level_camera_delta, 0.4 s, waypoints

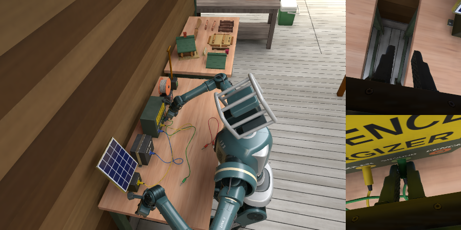R -165 1247 1263, -51 85 12, 24 0 97, 12. L -261 1114 539, -50 85 12, 25 1 97, 27. Base. Camera 1298, -6 69 72, 100 9 0

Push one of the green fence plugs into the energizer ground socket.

R502500499500500500515 L500500500 B500500500
